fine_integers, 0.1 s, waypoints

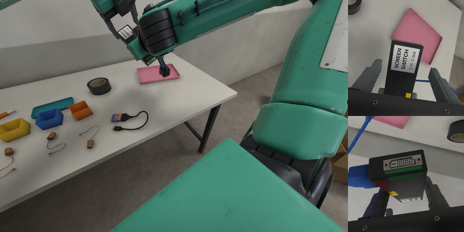R 584 -237 272, 92 -13 -38, -2 93 -37, 56. L 637 -219 326, 49 -31 -81, 3 -93 37, 78. Camera 119 -49 421, 55 -40 -73, -59 -81 0
58363,-23719,27186,-2692,19612,-3666,5586,63730,-21855,32569,26826,1774,6986,7846

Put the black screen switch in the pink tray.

59426,-25399,27195,-2814,19643,-3724,4576,63126,-20598,35466,26871,1765,6988,7846
